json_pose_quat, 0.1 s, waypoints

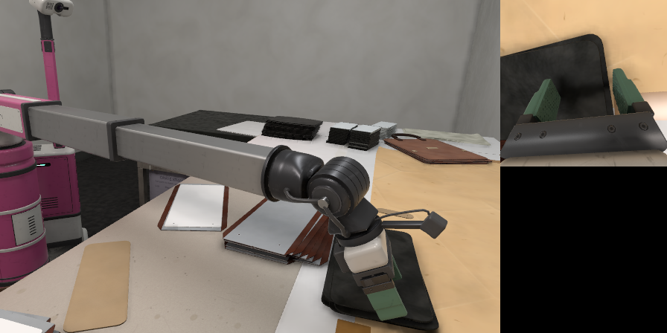R 1147 654 39, 30 40 -86, 74 -67 -5, 75. Camera 1484 242 377, -86 43 -29, 44 90 4
{"arm": {"position": [1.147, 0.654, 0.039], "rotation": [0.129, -0.885, -0.387, -0.227], "gripper": 0.075}}

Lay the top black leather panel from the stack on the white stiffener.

{"arm": {"position": [1.133, 0.672, 0.039], "rotation": [0.133, -0.885, -0.385, -0.226]}}
